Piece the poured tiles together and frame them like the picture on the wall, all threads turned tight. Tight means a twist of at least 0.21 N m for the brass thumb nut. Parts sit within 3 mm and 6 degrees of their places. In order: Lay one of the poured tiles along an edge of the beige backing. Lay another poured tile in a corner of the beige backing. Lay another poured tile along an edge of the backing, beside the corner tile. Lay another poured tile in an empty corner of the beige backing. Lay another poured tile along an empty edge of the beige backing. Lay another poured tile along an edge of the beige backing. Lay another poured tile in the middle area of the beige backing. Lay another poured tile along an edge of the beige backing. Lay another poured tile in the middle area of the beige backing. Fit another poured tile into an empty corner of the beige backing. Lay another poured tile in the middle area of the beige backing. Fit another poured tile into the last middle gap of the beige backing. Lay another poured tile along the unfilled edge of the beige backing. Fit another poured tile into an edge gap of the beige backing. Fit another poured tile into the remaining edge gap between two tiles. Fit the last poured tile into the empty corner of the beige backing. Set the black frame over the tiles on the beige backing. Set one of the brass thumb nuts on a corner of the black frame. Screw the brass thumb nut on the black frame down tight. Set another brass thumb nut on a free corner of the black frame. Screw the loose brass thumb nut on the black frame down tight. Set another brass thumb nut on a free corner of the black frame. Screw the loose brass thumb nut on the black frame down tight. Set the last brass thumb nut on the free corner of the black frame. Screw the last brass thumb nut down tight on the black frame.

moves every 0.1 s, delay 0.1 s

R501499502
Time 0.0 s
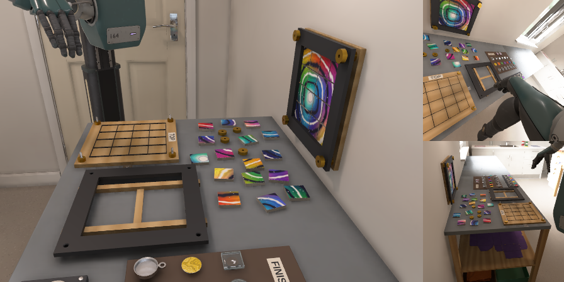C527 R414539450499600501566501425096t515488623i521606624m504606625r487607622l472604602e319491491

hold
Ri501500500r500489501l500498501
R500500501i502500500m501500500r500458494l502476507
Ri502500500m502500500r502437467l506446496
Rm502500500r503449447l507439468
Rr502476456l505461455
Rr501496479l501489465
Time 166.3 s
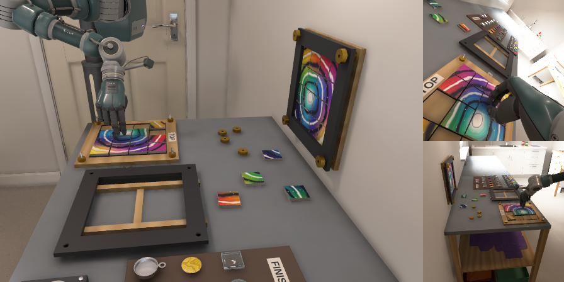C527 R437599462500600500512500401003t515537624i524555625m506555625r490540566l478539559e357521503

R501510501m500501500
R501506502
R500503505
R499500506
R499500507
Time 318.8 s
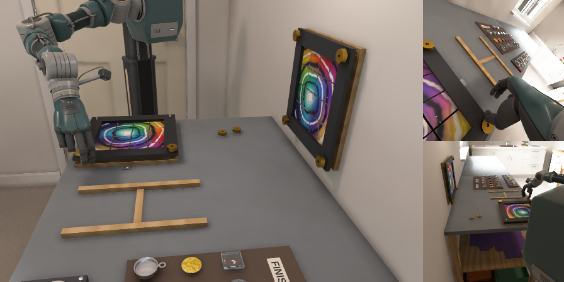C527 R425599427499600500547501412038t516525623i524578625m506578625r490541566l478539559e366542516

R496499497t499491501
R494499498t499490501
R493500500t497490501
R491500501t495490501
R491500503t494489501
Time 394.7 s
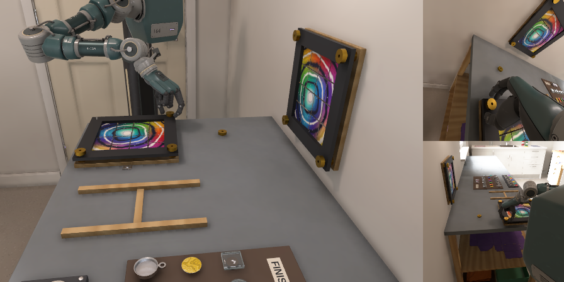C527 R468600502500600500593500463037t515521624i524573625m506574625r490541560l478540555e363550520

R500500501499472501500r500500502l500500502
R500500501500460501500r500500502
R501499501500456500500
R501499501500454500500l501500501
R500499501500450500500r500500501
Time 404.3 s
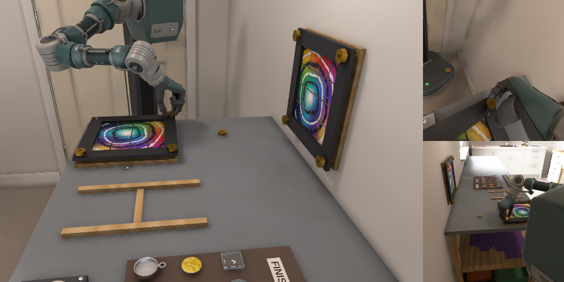C527 R468600500500600499570501571019t515531624i524566625m506565625r490540564l479539557e379554512

Rm500490496
Ri499489497r500500497l500500498
Rt502522492i499488496m500488495r500500497l500500498
Rt502521493i499488497m500489496l500500498
Rt501519494i498489497r499501497l500501498
Rt502522492i498488496m500488495
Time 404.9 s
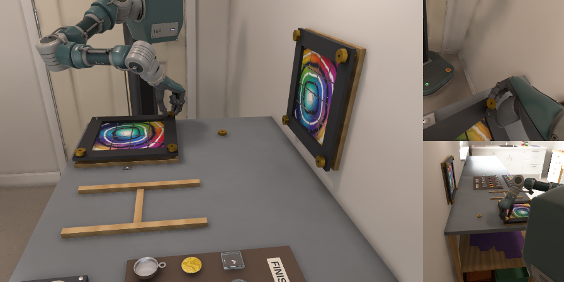C527 R468600500500600500570500571019t515531623i524566625m506565625r491540559l479539553e379554512

Rt501519494i498489497m500489496l500501499
R500499502500504500500t502522492i498488496m500488495r500501499l500501499
R499499502500512500500t502525490i498486496m500486494
R499499502500518500500t502524491i498487496m500487495r500501499l500501499
R499499502500520500500t502519493i498490497m499489496r500501499e483490505
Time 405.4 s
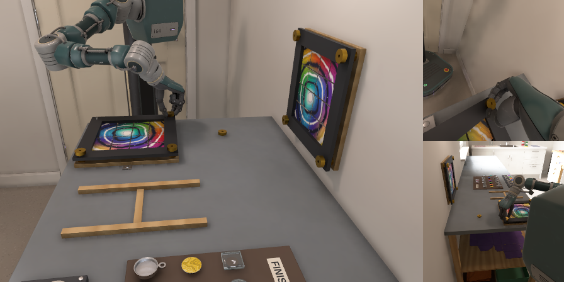C527 R468600501500600500575500566019t515531624i524566625m506565625r490541557l478541551e377554513

R499499502500520500500t504522492i498489497m499487495
R499499502500520500500t504525490i498487496m499486494r500501499
R499499502500520499500t505528488i498485495m500484493
R500499502500520499500i497485495
R500499502500520500500m499484493
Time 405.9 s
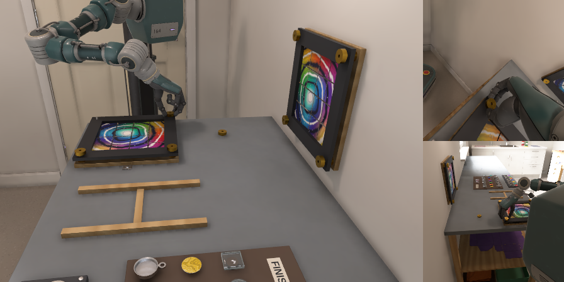C527 R468600501500600500593500537019t514532623i525566625m506565625r490543556l478542551e370550516

R500499503500520500500
R500499503500520500500
R500499503500520500500t504525490i498486496m500486494
R500499503500520500500t504527489i498485495m500485493
R500499503499520500500
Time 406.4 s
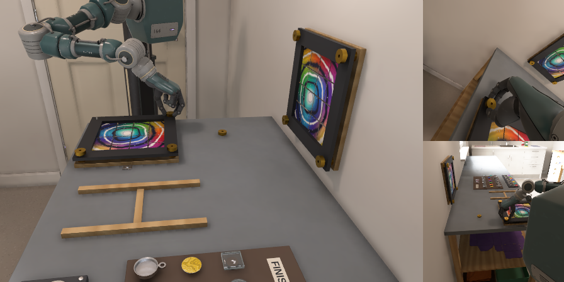C527 R468600501500600500600500503019t515532623i524566625m505565625r490543556l478542551e365546518

R500499503500520500500
R500499503500520500500
R500499503500520500500
R500499503500520500500
R500499503500520500500
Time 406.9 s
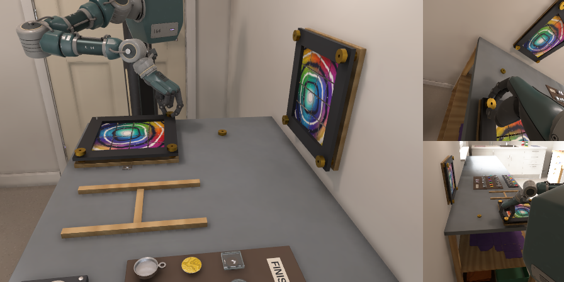C527 R468600501500600500595500469019t515532623i524566625m505565625r490543556l478542551e363546519

R500499503500520500500
R500499503500516500500
hold
hold
hold
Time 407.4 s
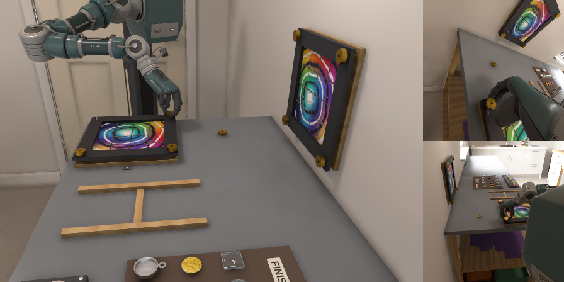C527 R468600501500600500583500444019t515532623i524566625m505565625r490543556l478542551e364548519

Rt502514496i499492498m500492497
Rt499500500i500499500m500499500
Rt500499500i500501500m500501500
Rt500499500i500501500m500501500
Rt500498500i500502500m500501500
Rt500497500i500502500m500502500
Rt500492500i499506499m500506499r500500503l500499503
Ri499505500m501506499r500499503
Ri500502500m501504499r500498507l501498506
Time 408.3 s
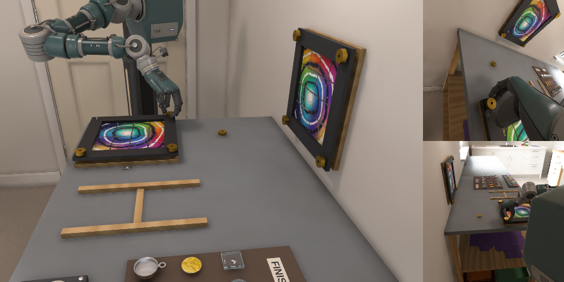C527 R467600502500600500583500444029t515527624i524571625m505570626r490543556l478541551e364548519

Ri500499500m501500500r500499504
R501500502500491500500l500500503
R501500502500475501500t500499501r500500502l500500502e494488500
R499499501499463501500l500500502
R499498500499458500500r500500502l501499502
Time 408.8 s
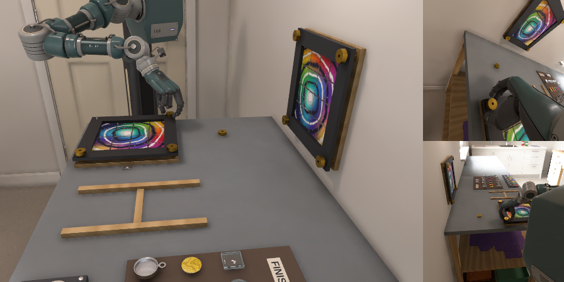C527 R468601502499600500590501457036t515522624i524573625m506573625r490541562l478540557e364547519

R500499500500457500500r500500502
R501499500500455500500
R501499501500453500500
R501499502500451500500r500499501
R501499502500451500500e533514486
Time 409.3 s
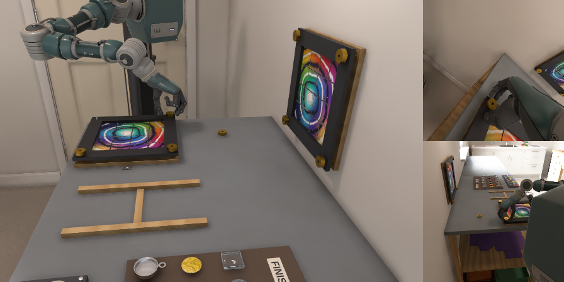C527 R467600501499600500595501530037t515521625i524573625m506573625r490541565l479539559e368548516

R501499501500465500500
R501498498500484500500
hold
R500498499
hold
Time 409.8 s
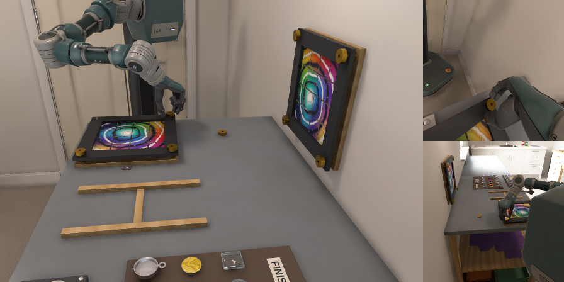C527 R468600501500600500570500571037t515521625i524573625m506573625r490540566l479539559e378552512

hold
hold
R500500501t500503499i500497500m500497500
R500501501t501507499i500498500m500498500
Rt500503500
Rt500503500i500496500m500495500
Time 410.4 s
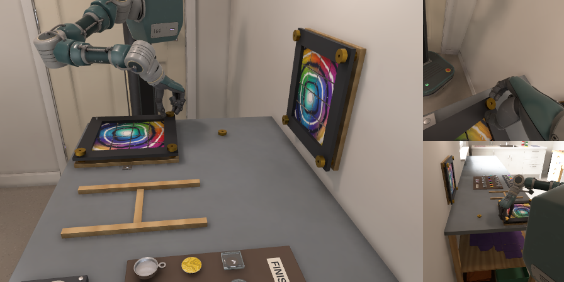C527 R468600500500600500571500571030t515525624i524571625m506571625r490540566l479539559e379552512

Rt500503500
Rt500504500i500496500
Ri500501500m500501500
Rt500503500i500501500m500501500
Rt500506499i499496500m500496499
Rt502517495i499489498m499489497r500500498l500501498
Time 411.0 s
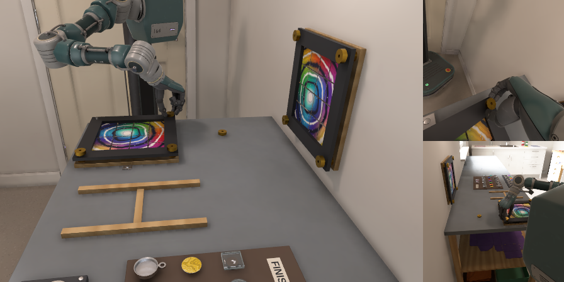C527 R468600500500600500571500571024t515529624i524569625m506568625r490540566l479539559e379552512

Rt502521493i499488497m499487496r500500497l501500497
Rt502521492i499489496
Rt503522492i498487496m500488496r500500497l501500497
Ri498488497m500490496r500500497
Rt503521493l500500498
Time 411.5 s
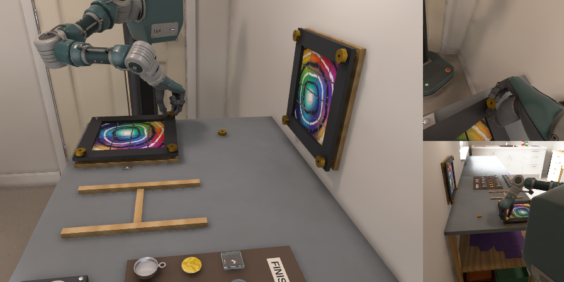C527 R468600500500600500571500571019t515531624i524567625m505565625r491540562l480539556e379552512

Rr500500497l500500498
hold
Rt503524491i498486496m500488495r500501497l500501498
Rt503527489i498484495m500487494
R499500502500504500500t504530487i497483494m500485494r499501498
R499499502500511500500r499501499l500501499
R499499502500517500500m500486494
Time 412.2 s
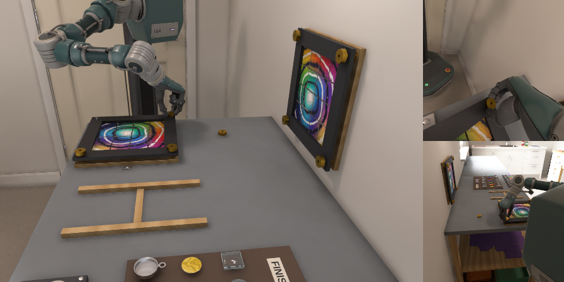C527 R468600500500600500572500570019t514532624i524566625m505564625r490541557l479540552e378552512

R499499502500520500500r500501499l500501499
R499499502500520500500
R499499502500520500500
R499499502500520500500r500502499
R499499502499521500500
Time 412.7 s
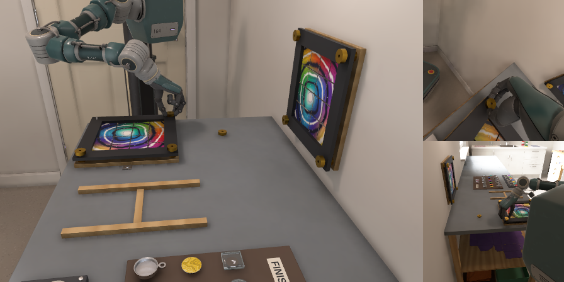C527 R468600501500600500590500544019t513532624i523566625m505565625r490542556l478541551e371549515

R500499502499521500500
R500499503500520499500
R500499503500520499500
R499499503500520500500
R499499502500520500500t507529487i498482494
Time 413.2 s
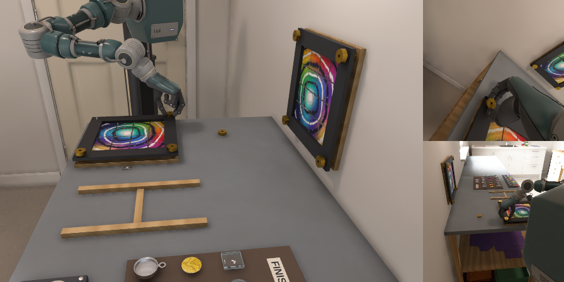C527 R468600501500600500599500511019t513532624i523566625m505565625r490543556l478541551e365545517

R500499502500520500500
R500499503500520500500
R500499503500520500500
R500499503500521500500
R500499503500521500500
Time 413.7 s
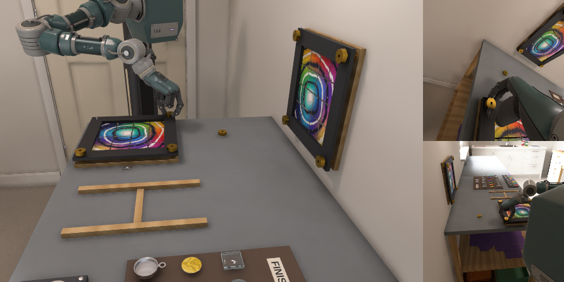C527 R467600501500600500597500477018t513533623i525566625m505565625r490543556l478541551e363544518

R500499504500520500500
R500499504500520500500t509528488m500485493
R501499503500516500500
R500499502500509500500
hold
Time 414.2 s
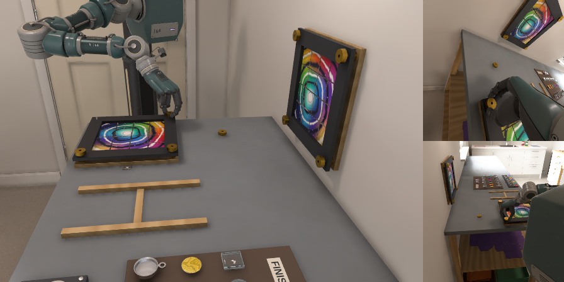C527 R467600502500600500585500447018t514533623i525566625m506566625r490543556l478541551e364546518

hold
Rt506521492i497486496m500487495
Rt502507498i499495499m500495499
R500499502t500499500i500501500m500501500
Rt500499500i500501500m500501500
Rt500498500i500502500m500501500
Rt500498500i500502500m500501500
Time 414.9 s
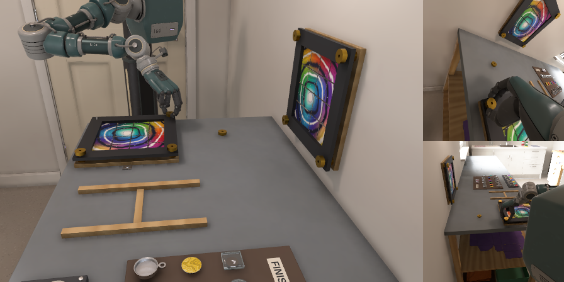C527 R467600502500600500583500445022t514531624i526568626m506568626r490543556l478541551e364547518

Rt500493500i499505499m500505499r500499501l500499501
Rt501492500i499506499m500507499r500499502l501498503
Rt501493501i499503500m500505500r500498506l500498505
Ri499500500m501500500r500499504
R501499501500498500500m500498500r500499507
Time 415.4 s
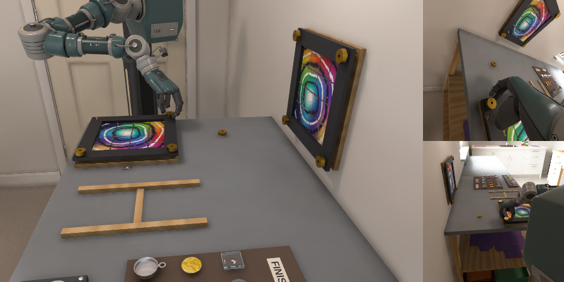C527 R467600502500600500583500445037t515522624i524574625m506575625r490541560l478539555e364547518

R500499501500484500500r500499505l501500502
R500500501500469501500m500499500r500499503
R499499500499460500500r500500502l501500502
R501499501499458500500l500500502
R500499501499457500500
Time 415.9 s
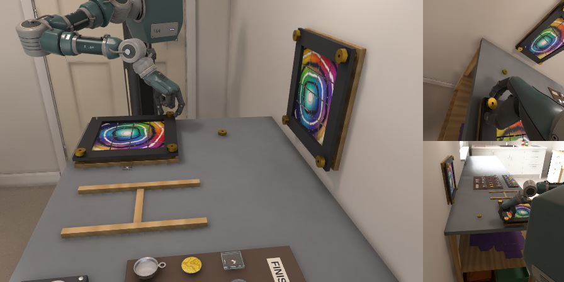C527 R467600502499600500599501483036t515521625i524573625m506573625r490540566l479539558e363544518

R501499501500460500500
R501498499500473499500l500500501e511505494
R500498499
R499498499
hold
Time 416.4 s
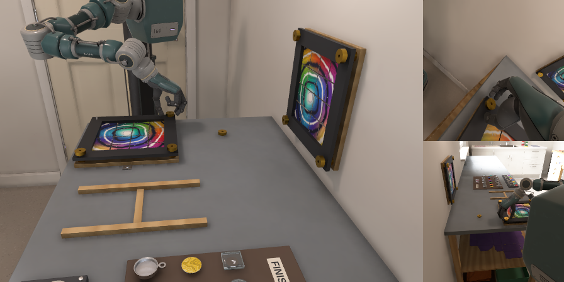C527 R467600501500600500596500529036t515521625i524573625m506573625r490541566l479539560e368546516

hold
hold
R501500502500500501500t500501500i500501500
R501501502t501507499i500498500m500497499r500500499l500500499
R501501502t500503500i500499500m500498500r500499500l501500500
Rt500505500i500496500m500495500
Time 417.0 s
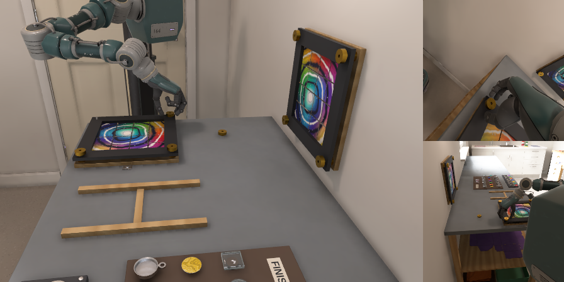C527 R467600501499600500596501528032t515525624i524572625m506571625r490541566l479539559e368546516

Rt500503500i500496500
Rt500504500m500495500
Rt500504500i500496500m500499500
Rt500504500i500501500m500501500r500501500
Rt500501499i499500500m500498499
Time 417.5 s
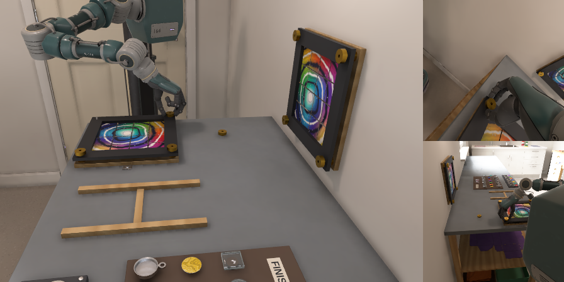C527 R468600501499600500596501528024t515529625i524568625m506568625r490540566l479539560e368546516

Rt501513496i499494498m500492497r500501498l500500499
Rt502524491i498486496m499486495r500500497l500500497
Rt503526490i499485496m499485494
Rt502519493i499490497m499489496r499500497l501500497
Rt503522492i498489497m500488496r499500497l501500497
Rt504525490i498488497m500486495
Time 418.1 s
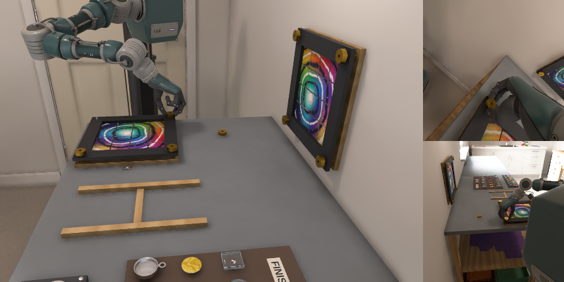C527 R468600501499600500596501529020t515532624i524567625m506566625r490540563l479539556e368546516

Rt504528488i498486496m500485494r500500497l500500498
Rl500500498
Rr500501497l500500498
Rl500501498
R500499502500503500500
R500499502500507500500r500501498l500501499
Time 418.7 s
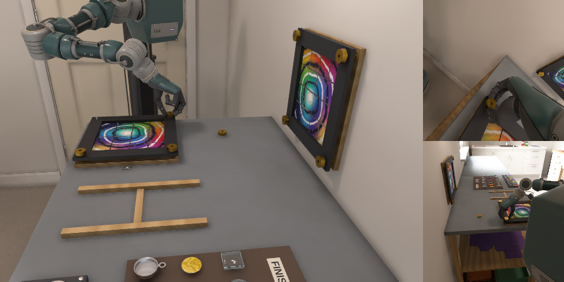C527 R468600501499600500596501529019t515532623i524566625m507566625r490541558l479540552e368546516

R500499502500511500500
R500499502500513500500
R500499502500513500500t506528488r500501499l500501499
R500499502500513500500
R500499502500512500500
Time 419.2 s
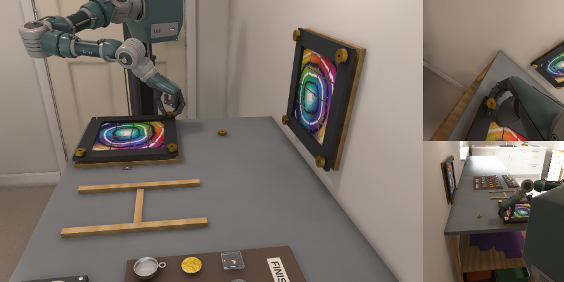C527 R467600501499600500599501512019t512532623i525566625m507567625r490542556l478541551e366545517

R500499503500512500500
R500499503500513500500t510527488i497486495m499484493r499501500
R500499503500513500500
R501499502500513500500
R501499502500513500500
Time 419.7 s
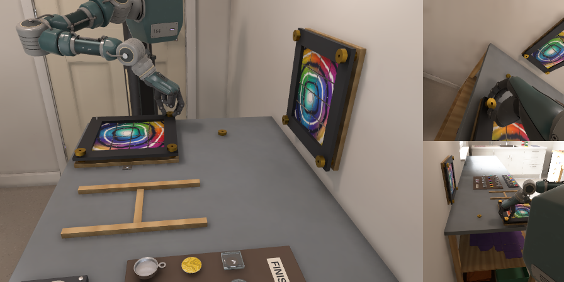C527 R467600501500600501600500490019t512532623i525566625m506566625r490543556l478541551e363544518

R500499502500513500500
R500499502500513500500
R500499501500513500500
R500499502499513500500
R500499502499513500500t509528488
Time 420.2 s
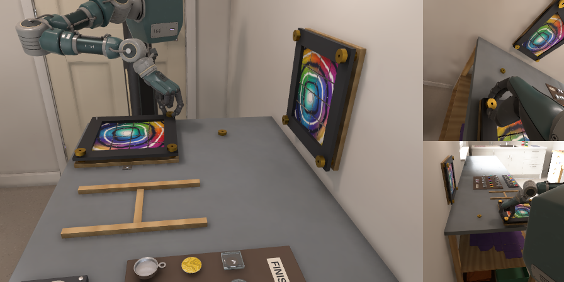C527 R467600502500600501595500469018t513532623i525565624m506567625r489543556l478541551e363544518

R500499502500513500500
R500499501500511500500
R500499501500508500500
R500499501500506500500t511527488
R500499501500505501500
